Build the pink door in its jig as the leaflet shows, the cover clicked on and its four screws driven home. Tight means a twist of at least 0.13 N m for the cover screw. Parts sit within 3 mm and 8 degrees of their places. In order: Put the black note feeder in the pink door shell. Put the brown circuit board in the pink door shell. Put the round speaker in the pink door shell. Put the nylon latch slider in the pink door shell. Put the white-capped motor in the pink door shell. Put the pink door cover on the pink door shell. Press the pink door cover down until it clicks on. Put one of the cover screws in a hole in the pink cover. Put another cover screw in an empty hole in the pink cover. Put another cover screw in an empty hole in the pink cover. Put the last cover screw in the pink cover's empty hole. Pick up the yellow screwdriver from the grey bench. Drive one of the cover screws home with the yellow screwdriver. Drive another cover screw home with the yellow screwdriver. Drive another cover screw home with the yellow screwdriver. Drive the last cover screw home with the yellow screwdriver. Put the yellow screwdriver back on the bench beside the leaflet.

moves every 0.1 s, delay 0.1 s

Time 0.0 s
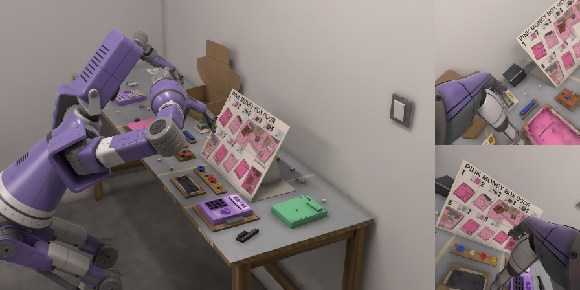C526 R480720737500600500597500523096t515488623i521606624m504606625r487607622e460691657 L447720839500600500403500477096t515512623i521394624m504394625r487393622e369718855

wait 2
R498502501501500502500
R496504501502500504500
R493506502503501506500
R490508503505501509500e500504496
R486510504506502512500e499502496
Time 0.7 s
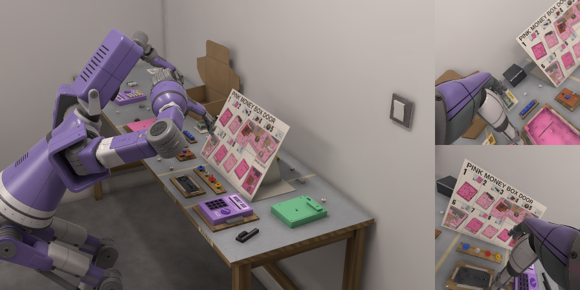C526 R477722738493600504597506523096t515488623i521606624m504606625r487607622e461692657 L447720839500600500403500477096t515512623i521394624m504394625r487393622e369718855

R483511505507502515500e499503495
R479511506508503518500e500506494
R476511506509505521500e501510493
R473509507510506524500e501511493
R470506508511507527500e500511492
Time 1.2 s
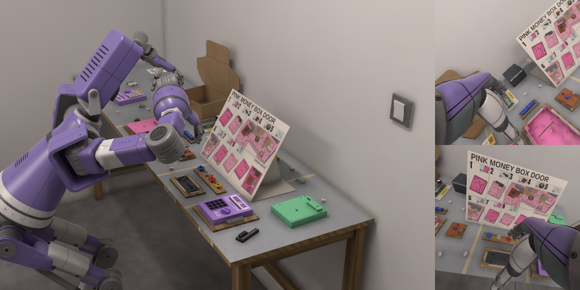C526 R463728742459589521591537519096t515488623i521606624m504606625r487607622e461696653 L447720839500600500403500477096t515512623i521394624m504394625r487393622e369718855

R469501508511509529500e499510491
R467497508511511533500e499513489
R467491509511512536500e498512488
R469485509510514539500e498514488
R473479509509516542500e497514488
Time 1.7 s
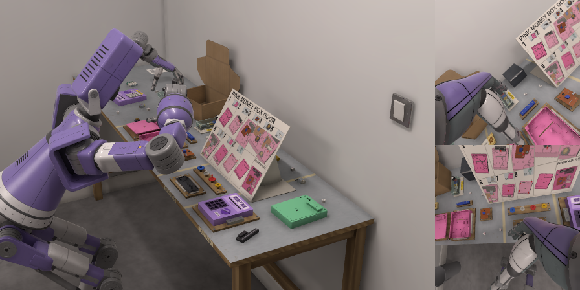C526 R445723748424545548557581515096t515488623i521606624m504606625r487607622e460702648 L447720839500600500403500477096t515512623i521394624m504394625r487393622e369718855

R478473508508517545500e496515487
R485467507506517547500e495515486
R493462505505518549500e495515487
R502460503503518551500e493515484
R511458501503517552500e492512485
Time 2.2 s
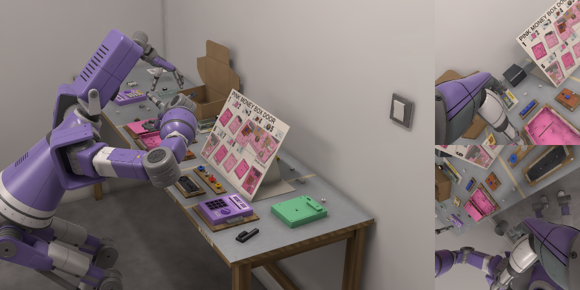C526 R439702752438473574479596518096t515488623i521606624m504606625r487607622e457710641 L447720839500600500403500477096t515512623i521394624m504394625r487393622e369718855

R520456498503516552500e491511485
R528456493504516552500e488510482
R533458489504516550500e486507481
R538462485504515549500e485507481
R542469481504513549500e484506481
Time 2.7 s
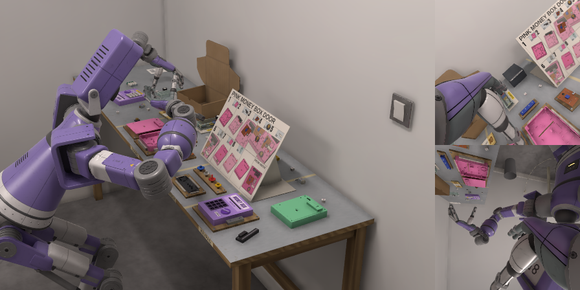C526 R454681749499441581421550536096t515488623i521606624m504606625r487607622e452713633 L447720839500600500403500477096t515512623i521394624m504394625r487393622e369718855

R544478479503512550500e483503482
R545488477502511551500e482504482
R542497475502510550500e481505482
R538505474502509549500e480504482
R533511472500509548500e478500483
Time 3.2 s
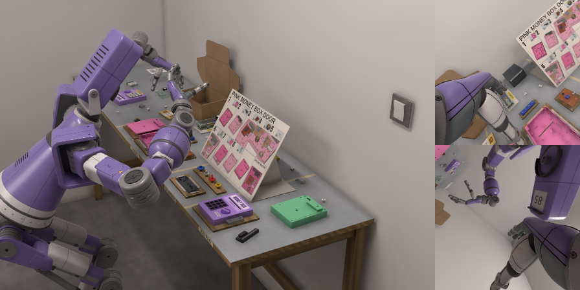C526 R481675736565473571425464555096t515488623i521606624m504606625r487607622e441715622 L447720839500600500403500477096t515512623i521394624m504394625r487393622e369718855

R530518469497512546500e476500482
R528528465494515543500e475500483
R525536463491516539500e476501485
R520539462490516535500
R515542460490517534500
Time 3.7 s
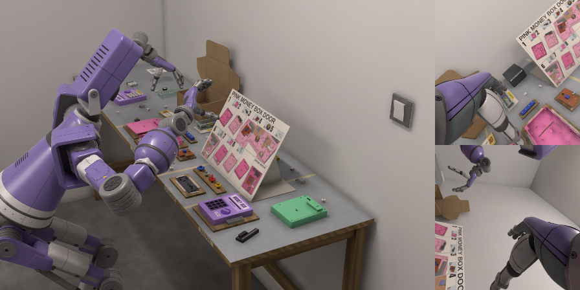C526 R495693717578537550484434574096t515488623i521606624m504606625r487607622e429715614 L447720839500600500403500477096t515512623i521394624m504394625r487393622e369718855

R508540459492517533500
R500539459492516531500
R494537461493514529500
R489533463493514528500
R485530464494514527500
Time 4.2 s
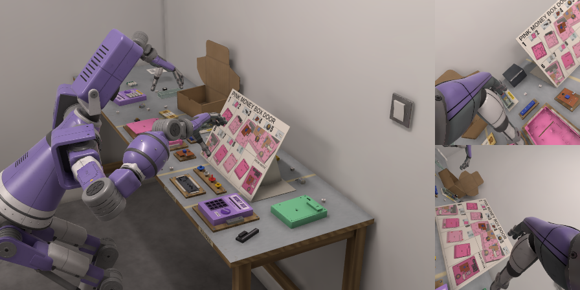C526 R494715695554581523539452578096t515488623i521606624m504606625r487607622e419716609 L447720839500600500403500477096t515512623i521394624m504394625r487393622e369718855

R482527467494513524500
R480524470494511522500
R480520473495510520500
R480516476496509518500
R481513479496508516500
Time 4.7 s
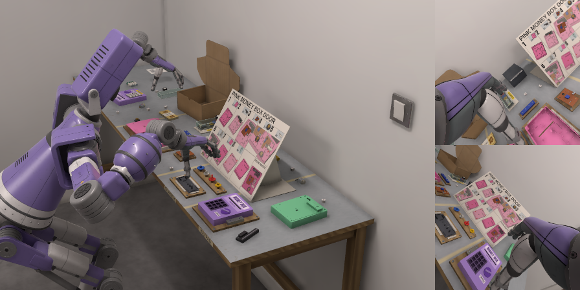C526 R482728679522597507568480570096t515488623i521606624m504606625r487607622e411716607 L447720839500600500403500477096t515512623i521394624m504394625r487393622e369718855

R482511481496507514500
R485509485497506511500
R486507488497505509500
R489505491498503507500
R493503493499502505500
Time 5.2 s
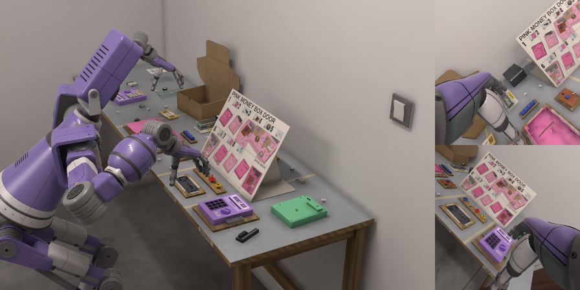C526 R474732671503600501578498563096t515488623i521606624m504606625r487607622e408717606 L447720839500600500403500477096t515512623i521394624m504394625r487393622e369718855

R497501496499501503500
hold
hold
hold
R500498500 L500497500
R499492500e497490499 L499492500e504497500
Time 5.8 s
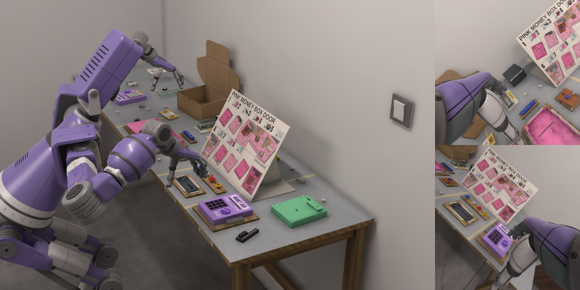C526 R473732670500600500578500562096t515488623i521606624m504606625r487607622e408717606 L447719839500600500403500477096t515512623i521394624m504394625r487393622e369718855

R499484500e494479499 L499484500e505491499
R499478500e494471499 L499477500e505485499
R500474500e497472500 L500474500e509484498
R501471500500500499500e500474500 L501472499e512484498
R501474500e500476500 L501474500500500499500e509484498
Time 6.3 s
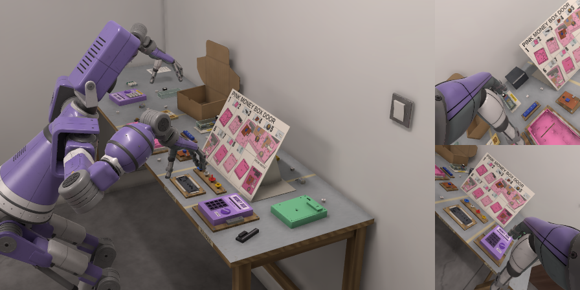C526 R472723669500600500578500562096t515488623i521606624m504606625r487607622e406706606 L446710839500600500403500477096t515512623i521394624m504394625r487393622e372713854

R500476500e499476500 L500476500e506482498
R500478500e499477500 L499477500e505482498
R500477500e500478500 L500476500e506481498
R500479500e501479500 L501479500e505482498
R501480500e500478500 L501480500500500501500e504482498
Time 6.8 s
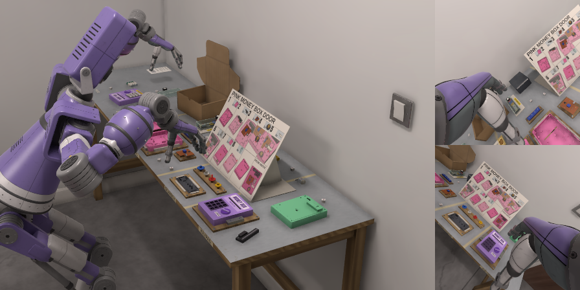C526 R472708669501600500578499562096t515488623i521606624m504606625r487607622e407691606 L447695839501600500403501477096t515512623i521394624m504394625r487393622e377702853

R501483500e497475500 L501483500e501482498
R500490500500500501500e495479499 L501490500e499488499
Re497488500 Le501497499
R500500501 L500501500
L500500500
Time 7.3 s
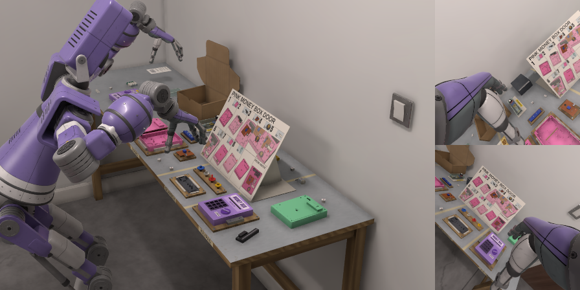C526 R472703669500600500578500562096t515488623i521606624m504606625r487607622e405683606 L447690839500600499403500477096t515512623i521394624m504394625r487393622e377697852

hold
hold
hold
Ri499500500m500490500r500497501
Ri497500500m500466493r500476499
Ri495500500m501445471r501442481
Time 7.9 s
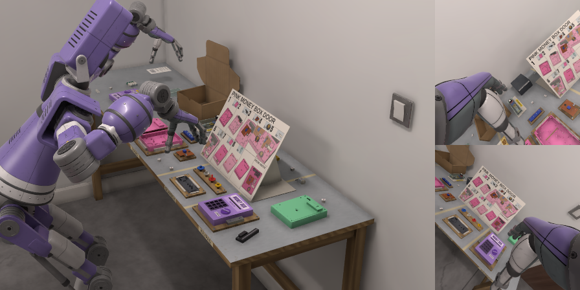C526 R473703670500600500578500562096t515488623i521606624m504604625r487606622e406683606 L447690839500600500403500477096t515512623i521394624m504394625r487393622e377697852

Ri495500500m502452457r502441455
Rm502474462r503463450
Rm501492480
Rm500498493
Rm500500495r500500494
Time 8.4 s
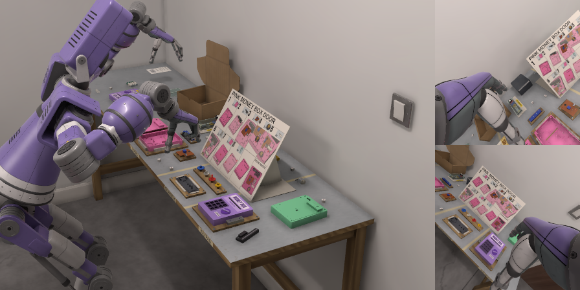C526 R473703670500600500578500562072t515488623i515605624m506544579r490540571e406683606 L447690839500600500403500477096t515512623i521394624m504394625r487393622e377697852

Rm500500496
hold
hold
hold
B501501504
B505505517
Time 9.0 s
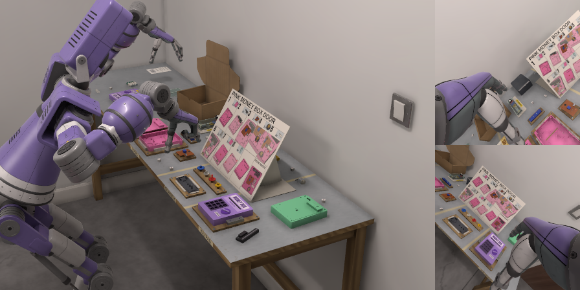C526 R473703670500600500578500562072t515488623i515605624m506543574r490540566e406683606 L447690839500600500403500477096t515512623i521394624m504394625r487393622e377697852

B509510535
B513515551
B515517559
B515516556
B512513544
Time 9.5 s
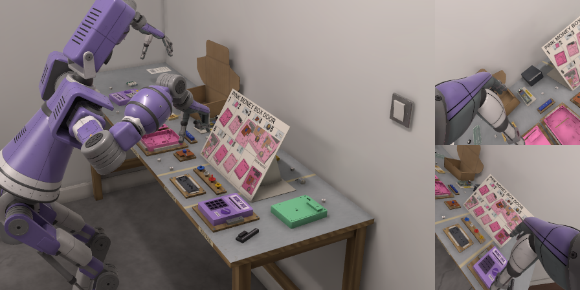C526 R484703697500600500567500574072t515488623i515605624m506543574r490540566e430684625 L432690860500600500408500462096t515512623i521394624m504394625r487393622e359697863

B507508526
hold
hold
hold
hold
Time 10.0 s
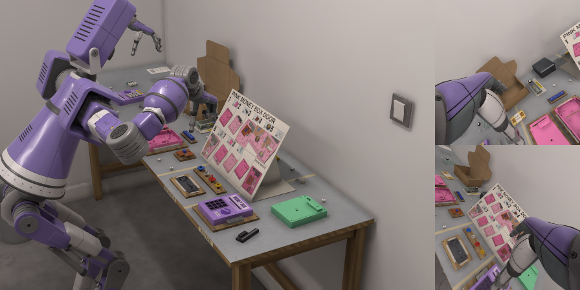C526 R487703708500600500562500578072t515488623i515605624m506543574r490540566e436684631 L424690868500600500410500456096t515512623i521394624m504394625r487393622e354697865

hold
hold
hold
hold
hold
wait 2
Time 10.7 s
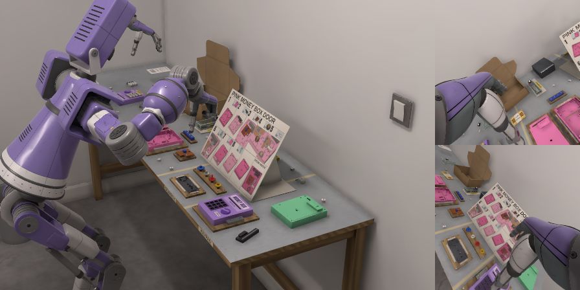C526 R487703708500600500562500578072t515488623i515605624m506543574r490540566e436683631 L424690868500600500410500456096t515512623i521394624m504394625r487393622e354697865

R505508493t500504501i500490502 L498510498500503500500e484500499
R510517485t500510502i500484502 L496521495500505500500e468497497
R514526476500501500500t500511501i500484501 L493533492500508500500e452491492
R518531470t500513500i500489500 L491541489500511500500e439474486
R521536468t500510500i500489500 L491546487500513500500e435452477
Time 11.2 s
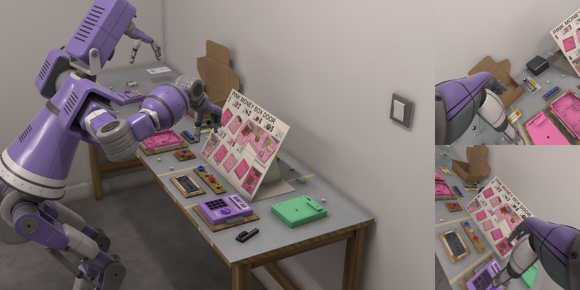C526 R492711701500600500563500578053t515498625i515589626m506543574r490540566e430680629 L423700865500600500407500464096t515512623i521394624m504394625r487393622e342696864

R522538467500501500500t500511500i500488500 L491548486500513500500
R523537466t500512500i500489500 L491548486500513500500
R522537467t500510500i500495500 L490548488499512499500
R522537467500501499500t500510500i500495500 L490546489499512500500
R521537467t500498500i500498500 L491541490500511500500
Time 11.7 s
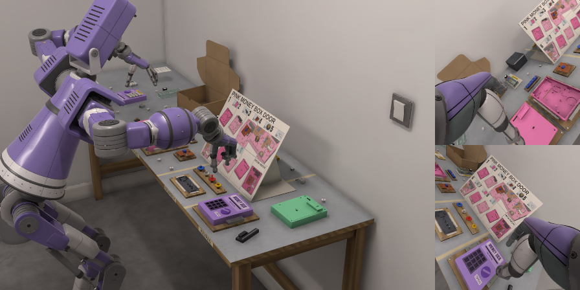C526 R504733681500600500564500577027t515516625i515574626m506543574r490540566e426678627 L417727858500600500401500489096t515512623i521394624m504394625r487393622e319675853

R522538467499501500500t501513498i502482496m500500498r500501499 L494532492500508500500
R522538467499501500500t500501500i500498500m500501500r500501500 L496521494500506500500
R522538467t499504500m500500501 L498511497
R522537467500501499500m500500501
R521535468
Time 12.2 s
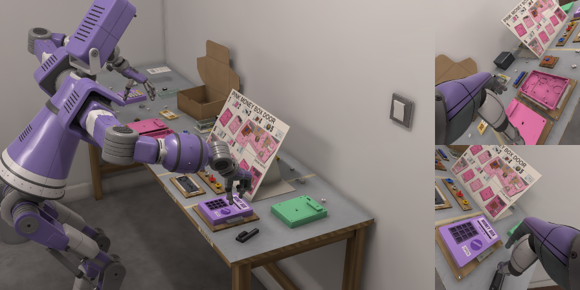C526 R516753663500600501565500576021t515521624i516570626m506544574r490541566e433686629 L415738855500600500400500498096t515512623i521394624m504394625r487393622e318674852

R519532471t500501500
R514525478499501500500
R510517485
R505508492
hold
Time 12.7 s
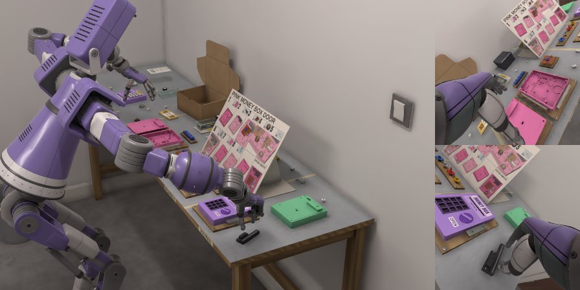C526 R523764653500600500566500575020t515522624i515571626m506544574r490541566e440692633 L415737855500600500400500498096t515512623i521394624m504394625r487393622e318674852

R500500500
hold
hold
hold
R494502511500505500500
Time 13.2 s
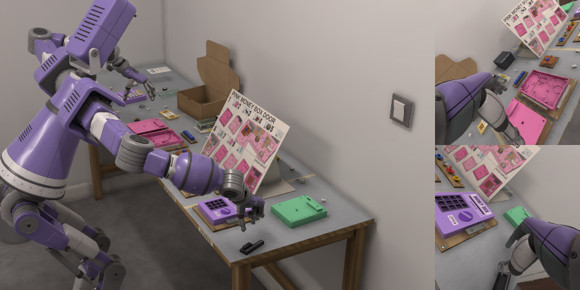C526 R523764653500600500566500575020t515522624i515571626m506544574r490541566e440692633 L415737855500600500400500498096t515512623i521394624m504394625r487393622e318674852

R487505522500511500500
R482507529500515500500
R480508532500516500500
R480507534500516500500
R482507533501516500500
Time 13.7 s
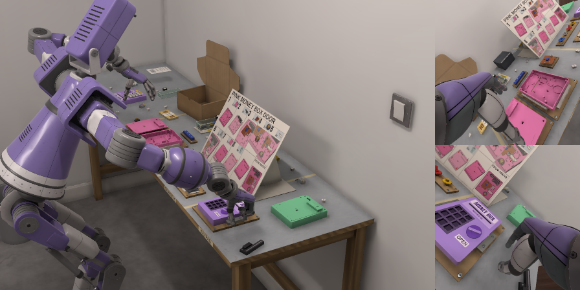C526 R515768666500600499581501559020t515522624i515571626m506544574r490541566e435687630 L415737855500600500400500498096t515512623i521394624m504394625r487393622e318674852

R485508528501514500500
R490511519501509500500
R496513507
R498511502500501500500
Ri500501500
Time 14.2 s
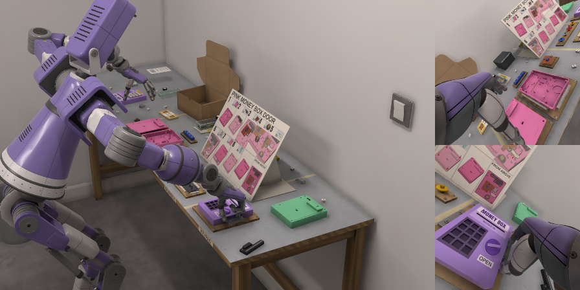C526 R510772676501600500590499545020t513522624i515570625m506543574r490541566e435685630 L415737855500600500400500498096t515512623i521394624m504394625r487393622e318674852

Rt502500500
R499507501500500502500
Rt503500500i501502501
hold
R498507501t504501500i501503501
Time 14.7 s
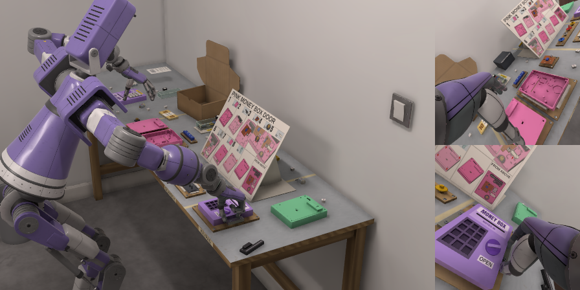C526 R510772676502600501590498544020t514522624i515570625m506543574r490541566e435685630 L415737855500600500400500498096t515512623i521394624m504394625r487393622e318674852

R498509501
R498511502
R500500500500500500500i501504501
R500500500t504501500
hold
Ri500502500
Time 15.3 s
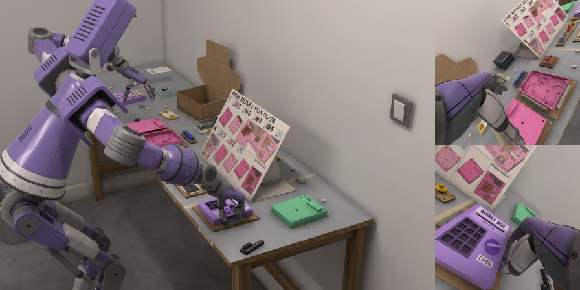C526 R510772675503600501589497545021t515522624i516572626m506543574r490541566e434684630 L415737855500600500400500498096t515512623i521394624m504394625r487393622e318674852

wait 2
R500497501t502503500i500497500
R500494501t500505500i499495500
R501495501
Rt501505500i500494500
Rt501505500i501493500
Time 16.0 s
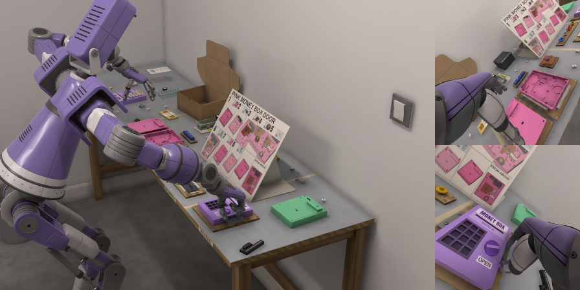C526 R510770676502600501589498545016t514525624i514569626m506543574r490541566e434684630 L415737855500600500400500498096t515512623i521394624m504394625r487393622e318674852

Rt501505500i501493500
Rt501505500i501492499
Rt501505500i501492499
Rt501505500i501493500
Rt502505500i501494500
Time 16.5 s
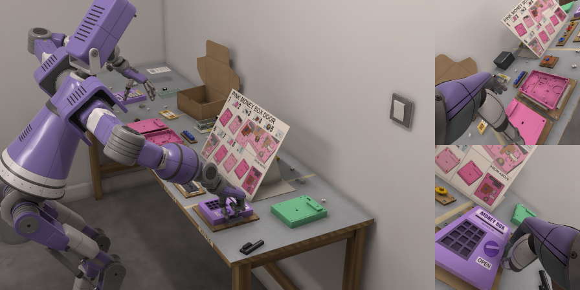C526 R510770676502600501589498545006t514532625i515561626m506543574r490541566e434684630 L415737855500600500400500498096t515512623i521394624m504394625r487393622e318674852

Rt501505500i501493500
Rt501505500i501491499
Rt501506500
Rt501506500
Rt501502499i501494498
